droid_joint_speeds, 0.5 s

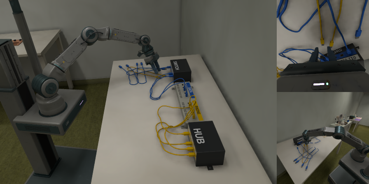R joints -61 58 -36 62 10 54 57, 620 430 57, 39 -13 -91, 32 95 0, 30. Torso joints 408. Base. Camera 851 -989 816, -22 81 -54, 98 21 -8

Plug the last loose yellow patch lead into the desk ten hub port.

[0.00, 0.01, 0.00, 0.00, 0.00, -0.01, 0.00, 0.73, 0.000, 0.000, 0.000, 0.002]
